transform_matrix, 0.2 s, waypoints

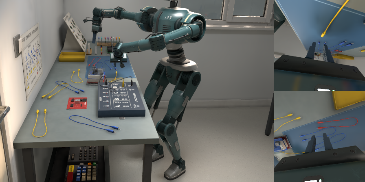R 381 -428 192, 12 -10 -99, -58 -82 1, 26. L 340 -175 68, -37 -59 -72, 86 -51 -2, 26. Base. Camera 1437 1415 628, -58 -73 -36, -79 61 4
right matrix: 0.809 -0.575 0.125 0.381 -0.566 -0.818 -0.104 -0.428 0.162 0.014 -0.987 0.192; gripper: 0.026
left matrix: 0.358 0.858 -0.368 0.340 0.621 -0.514 -0.592 -0.175 -0.697 -0.017 -0.717 0.068; gripper: 0.026
base: 0.000 0.000 0.000

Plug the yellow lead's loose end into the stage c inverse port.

right matrix: 0.811 -0.570 0.129 0.381 -0.560 -0.822 -0.108 -0.428 0.168 0.016 -0.986 0.192
left matrix: 0.360 0.861 -0.359 0.342 0.618 -0.508 -0.600 -0.185 -0.699 -0.005 -0.715 0.042; gripper: 0.027
